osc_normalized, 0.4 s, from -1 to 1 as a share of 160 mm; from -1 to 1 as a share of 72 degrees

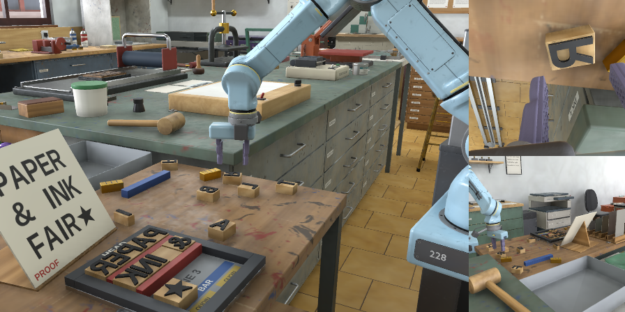R 232 -494 56, 0 1 -100, 50 -86 -1, 50. Base. Camera 1044 132 388, -74 -60 -30, -63 78 0

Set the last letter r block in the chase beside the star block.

[0.039, 0.008, -0.195, 0.000, 0.000, 0.000, -0.38, 0.000, 0.000, 0.000]
